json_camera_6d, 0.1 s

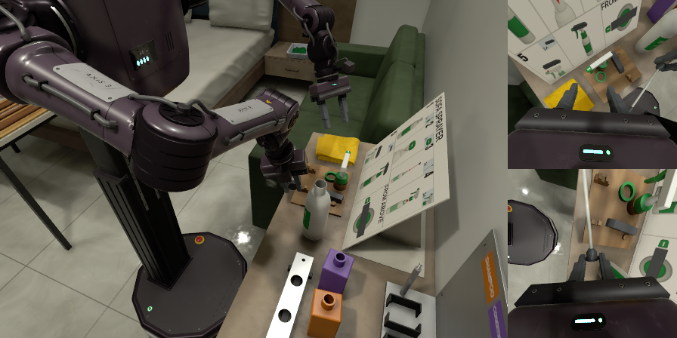R 106 49 817, 31 63 71, 95 -13 -30, 25. L 244 -142 891, 26 93 25, -89 33 -31, 55. Base. Camera 1522, -4 -74 -67
{"right": {"position": [0.106, 0.049, 0.817], "rotation": [0.096, -0.762, 0.640, 0.947, -0.128, -0.295], "gripper": 0.025}, "left": {"position": [0.244, -0.142, 0.891], "rotation": [0.372, 0.143, -0.917, -0.893, 0.327, -0.311], "gripper": 0.055}, "base": [0.000, 0.000, 0.000]}

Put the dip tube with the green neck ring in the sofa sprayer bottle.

{"right": {"position": [0.083, 0.036, 0.781], "rotation": [-0.190, -0.733, 0.653, 0.915, -0.373, -0.153], "gripper": 0.021}, "left": {"position": [0.244, -0.141, 0.891], "rotation": [0.371, 0.143, -0.917, -0.892, 0.328, -0.310], "gripper": 0.055}, "base": [0.000, 0.000, 0.000]}
